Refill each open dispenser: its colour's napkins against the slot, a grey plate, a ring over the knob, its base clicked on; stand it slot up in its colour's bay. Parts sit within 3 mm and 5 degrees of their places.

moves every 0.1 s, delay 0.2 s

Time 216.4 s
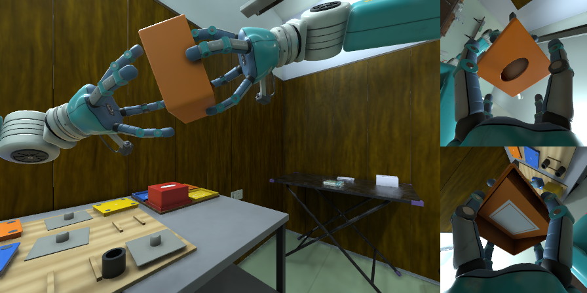C500 R492471320405532500500499400115t500436624i562500625m500564624r437500625e606459285 L472479320593464500501501600126t500573623i572500623m500428623r427500623e371496270 E500500

B510520529
B508522517
B505524505
R501498498 L501498499 B501525494
hold
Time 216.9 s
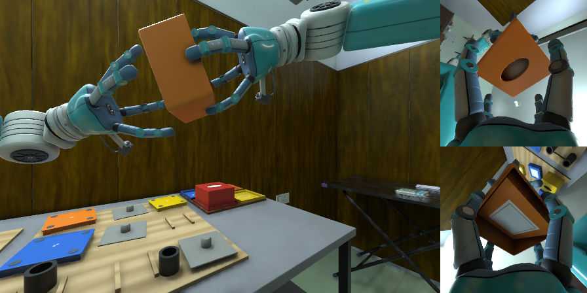C500 R492471320405532500500499400115t500436624i562500625m500564624r437500625e606458285 L472479320593464500501501600126t500573623i572500623m500428623r427500623e371496269 E500500

hold
R499499499500501500500
hold
R501498499
hold
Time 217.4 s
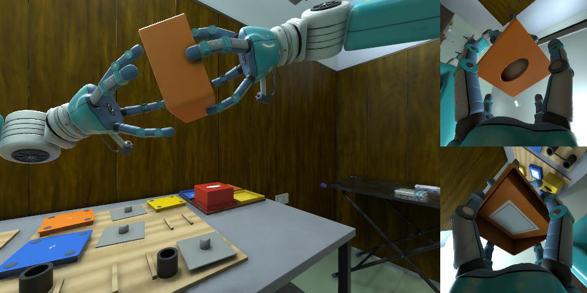C500 R492471320405532500499499400115t500436624i562500625m500564624r437500625e606458285 L472479321593464500501501600126t500573623i572500623m500428623r427500623e371496270 E500500

hold
hold
R502501500500499499500 B500500500
R504504502500498497500
R510511508500497492500t500527502m499456499r540499499
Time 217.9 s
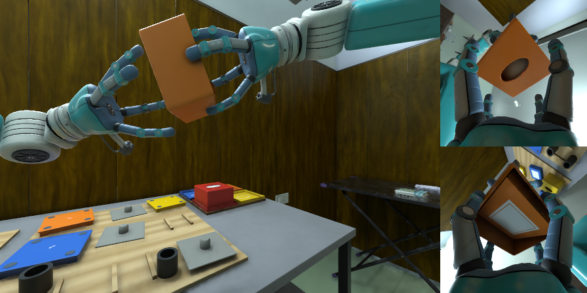C500 R492471320405533500499499400115t500436624i562500625m500564624r437500625e606458285 L472479321593464500501501600126t500573623i572500623m500428623r427500623e371496270 E500500

R516517511501495487500m499456499r540499499
R519522513502492485500m499456498r540499499
R520525517502492484500i463499500m499456498r540499499
R521527518502492483500i463499500m499456498r540499499 L499499500
R522525516503492483500i462499500m499456498r540499499
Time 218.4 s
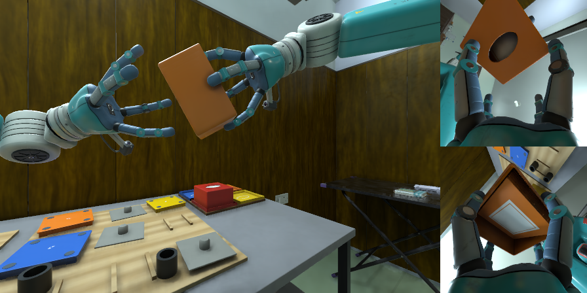C500 R499479325413549493508500400115t500436624i562500625m500564624r437500625e604458286 L472479321593464500501501600126t500573623i572500623m500428623r427500623e371496270 E500500

R522525515503492483500i462499499m499456498r540499499
R522526517504492483500i462499499m499456498r540499499 L501499499
R521527517505492483500i463499499m499456498r540499499
R521526516505492483500i463499499m499456498r540499499
R521525516505492483500i463499499m499456498r540499499
